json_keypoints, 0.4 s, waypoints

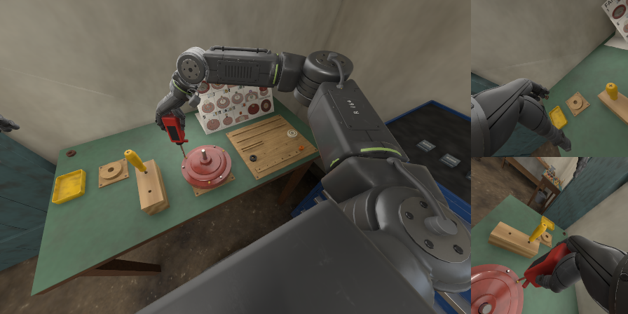R 543 -33 224, 0 0 -100, 33 94 1, 35, tips 16 18 104, 16 67 105, 3 65 105, -10 64 101, -23 62 92. L 502 271 348, 0 0 -100, -100 0 0, 81, tips 13 10 103, 18 -89 104, 3 -90 105, -11 -90 102, -24 -88 86. Base. Camera 119 -33 570, 53 -27 -80, -46 -89 0
{"right": {"points": [542.1, -33.3, 344.3, 533.3, -58.9, 224.2, 551.9, -6.7, 224.5], "thumb": [15.8, 17.8, 104.3], "index": [16.1, 66.6, 105.0], "middle": [2.6, 64.9, 105.1], "ring": [-10.4, 63.5, 101.5], "little": [-23.2, 62.2, 91.7]}, "left": {"points": [502.3, 270.5, 467.5, 451.7, 270.5, 347.7, 552.3, 270.6, 347.4], "thumb": [12.7, 10.3, 103.3], "index": [17.7, -89.1, 104.2], "middle": [3.3, -89.6, 105.2], "ring": [-10.5, -90.1, 102.1], "little": [-23.7, -87.9, 85.7]}, "base": [0.0, 0.0, 0.000]}

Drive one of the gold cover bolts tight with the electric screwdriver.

{"right": {"points": [547.1, -36.5, 342.8, 540.3, -55.7, 222.8, 554.0, -17.2, 222.9], "thumb": [17.3, 58.5, 84.2], "index": [16.4, 49.7, 101.9], "middle": [3.6, 49.2, 100.3], "ring": [-10.5, 58.2, 101.1], "little": [-23.2, 62.4, 91.7]}, "left": {"points": [502.6, 270.3, 467.5, 451.9, 270.3, 347.6, 552.5, 270.4, 347.3]}}
